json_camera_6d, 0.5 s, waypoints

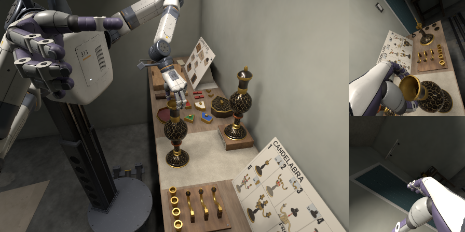R -100 -92 258, 96 12 -27, -29 60 -74, 96, tips 15 -12 123, 21 106 124, 4 106 125, -13 107 122, -28 104 102. L -1 -55 930, 5 78 62, -59 -47 65, 60, tips 15 -10 124, 23 -86 125, 6 -85 125, -10 -40 62, -21 -39 56. Base. Camera 884, -5 -79 -62
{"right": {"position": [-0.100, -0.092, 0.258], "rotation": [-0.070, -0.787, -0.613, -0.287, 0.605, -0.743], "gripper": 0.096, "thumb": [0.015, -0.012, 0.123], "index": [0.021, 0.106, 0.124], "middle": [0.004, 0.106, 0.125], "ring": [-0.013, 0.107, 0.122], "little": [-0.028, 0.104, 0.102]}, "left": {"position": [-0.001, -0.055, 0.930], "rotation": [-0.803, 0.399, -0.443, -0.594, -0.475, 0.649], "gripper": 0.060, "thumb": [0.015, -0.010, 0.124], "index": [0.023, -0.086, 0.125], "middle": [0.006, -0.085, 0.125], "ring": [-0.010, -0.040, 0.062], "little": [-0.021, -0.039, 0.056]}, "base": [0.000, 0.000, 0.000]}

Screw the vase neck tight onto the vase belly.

{"right": {"position": [-0.101, -0.092, 0.258], "rotation": [-0.070, -0.786, -0.614, -0.287, 0.605, -0.742], "gripper": 0.096, "thumb": [0.015, -0.012, 0.123], "index": [0.021, 0.106, 0.124], "middle": [0.004, 0.106, 0.125], "ring": [-0.013, 0.107, 0.122], "little": [-0.028, 0.104, 0.102]}, "left": {"position": [-0.001, -0.054, 0.930], "rotation": [-0.978, 0.159, -0.132, -0.202, -0.596, 0.777], "gripper": 0.045, "thumb": [0.016, -0.025, 0.123], "index": [0.023, -0.077, 0.125], "middle": [0.006, -0.077, 0.124], "ring": [-0.010, -0.041, 0.058], "little": [-0.021, -0.041, 0.052]}, "base": [0.000, 0.000, 0.000]}
